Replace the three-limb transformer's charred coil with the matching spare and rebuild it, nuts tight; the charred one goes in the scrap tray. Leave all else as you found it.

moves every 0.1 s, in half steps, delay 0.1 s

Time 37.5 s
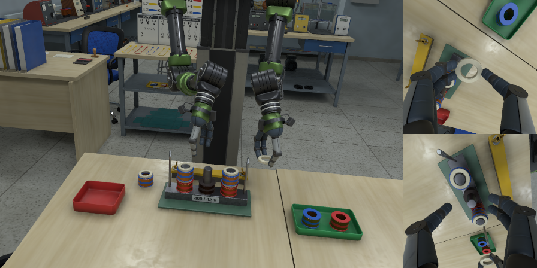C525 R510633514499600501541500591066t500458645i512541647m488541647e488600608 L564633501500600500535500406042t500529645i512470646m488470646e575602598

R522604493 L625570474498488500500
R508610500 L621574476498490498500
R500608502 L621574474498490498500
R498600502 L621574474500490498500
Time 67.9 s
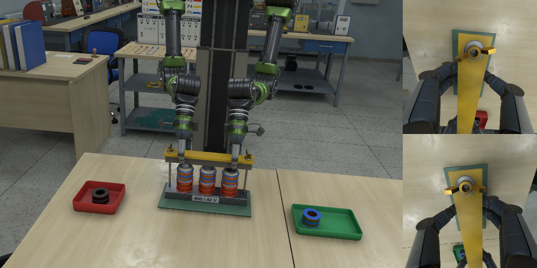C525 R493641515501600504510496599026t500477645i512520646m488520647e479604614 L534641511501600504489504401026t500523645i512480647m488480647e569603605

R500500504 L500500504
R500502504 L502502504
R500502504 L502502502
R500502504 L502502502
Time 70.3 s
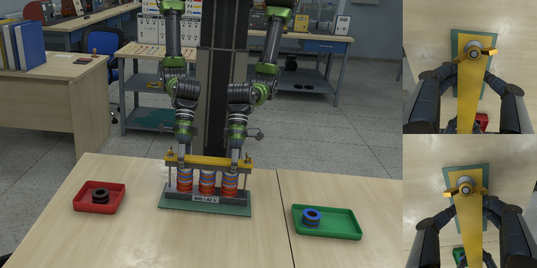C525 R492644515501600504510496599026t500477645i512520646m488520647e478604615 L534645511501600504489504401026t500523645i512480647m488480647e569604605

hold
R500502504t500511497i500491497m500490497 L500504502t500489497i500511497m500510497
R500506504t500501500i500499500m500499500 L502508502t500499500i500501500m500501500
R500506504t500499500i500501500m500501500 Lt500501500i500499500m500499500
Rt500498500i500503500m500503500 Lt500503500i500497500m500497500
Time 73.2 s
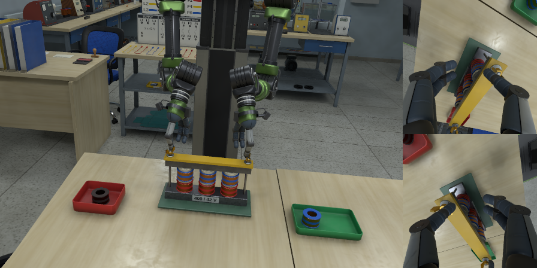C525 R489634527500600500544500590049t500466645i512532647m488532647e478606622 L545634523500600500524500403047t500532645i512468646m488467647e573607615

R492500434t500502500 L518502433
R456500450 L482502435t500502501
R436500488t500498501 L449498462t500504501
R433500526t500497501 L432496498t500504501
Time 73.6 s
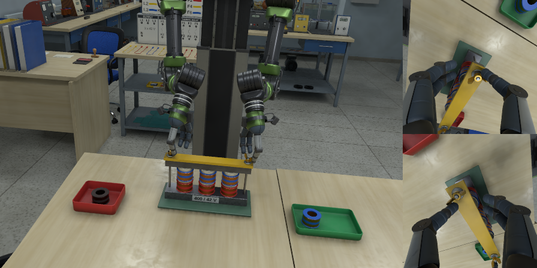C525 R486634518500600500543500590045t500470645i512532647m488532647e478604615 L546635513500600500524500403046t500530645i512468646m488467647e571604607

R456498558t500497501 L439496540t500504500
R486498573t500497500 L462496565t500502500
R528498563 L502498570
R557498536 L538498557
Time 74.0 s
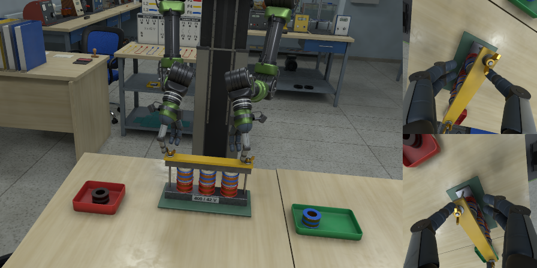C525 R481634527500600500543500590051t500464646i512532647m488532647e476607624 L538634520500600500524500403052t500537646i512468646m488467647e570606611

R568498496 L563500522t500496500
R561500460t500504499 L570502486
R530500437t500504499 L552502450t500497500
R497500430t500503500 L524502433
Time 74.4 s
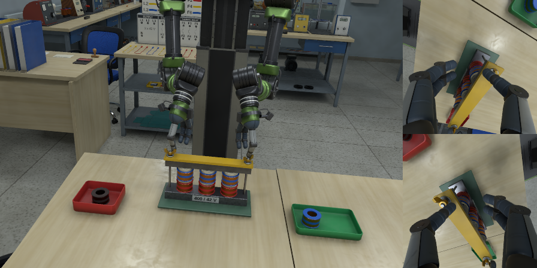C525 R490634524500600500544500590047t500468645i512532647m488532647e479606620 L547635521500600500524500403046t500530645i512468646m488467647e573607614

R460500451 L484502437
R435500482 L450500458t500503500
R437500524t500497500 L436498498t500504500
R452498556t500497500 L437496534
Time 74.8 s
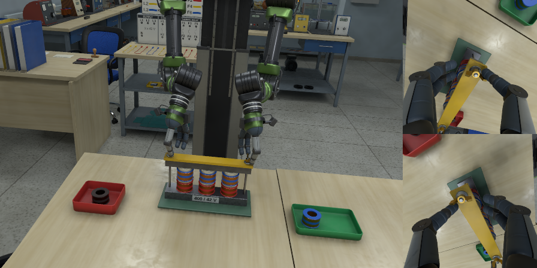C525 R483634519500600500543500590046t500469645i512532647m488532647e477605616 L543635512500600500524500403048t500532645i512468646m488467647e570604606

R484498565t500497500 L462496555t500502500
R510498556t500498500 L490498556
R527498535 L512498544t500498500
R531498519t500502500 L521500529t500496500
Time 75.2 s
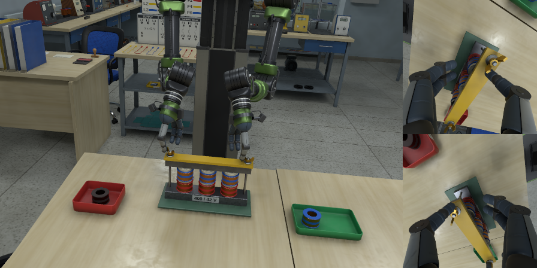C525 R482634527500600500543500590052t500463646i512532647m488532647e476607624 L539635520500600500524500403052t500537646i512468646m488467647e570606612

R522500509t500504500
Lt500495500
Rt500505500
R504498502 L504498504t500497499
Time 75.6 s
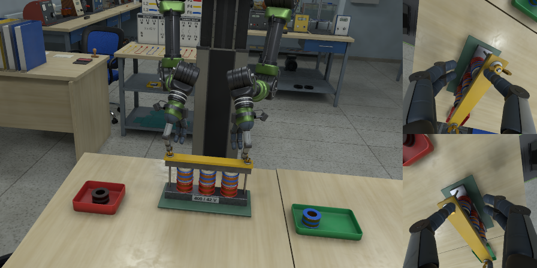C525 R484634528500600500543500590050t500465646i512532647m488532647e477607624 L540635522500600500524500403048t500533646i512468646m488467647e571607613

Rt500504500
Rt500504499
hold
hold
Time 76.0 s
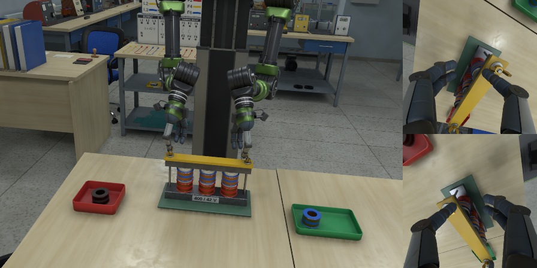C525 R485634528500600500543500590047t500468645i512532647m488532647e477607624 L541635522500600500524500403046t500531645i512468646m488467647e571607614

R512498502 L510500506t500501500
R522498501 L520500507
R534498491t500501500 L536500505t500502501
R539498475 L546500492t500502501
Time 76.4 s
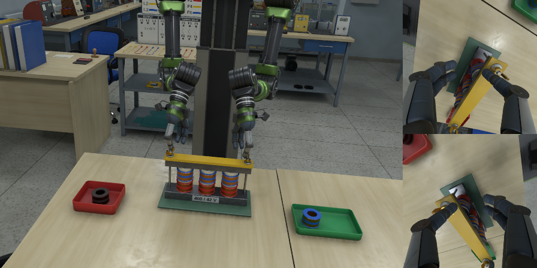C525 R486634528500600500543500590046t500469645i512532647m488532647e477607624 L542635523500600500524500403047t500531645i512468646m488467647e572607614

R530498453 L545500468
R510500438t500499500 L532502445t500503501
R476500443t500497501 L502502436
R447502464t500495501 L466500443t500504501
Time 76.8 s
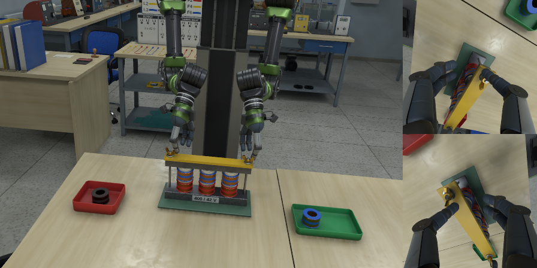C525 R490634520500600500543500590044t500471645i512532647m488532647e479604616 L548635516500600500524500403047t500531646i512468646m488467647e572606610

R434500502 L441500478t500504500
R439500540t500495501 L431496516
R468498567t500496500 L448496554
R503498574 L476496573
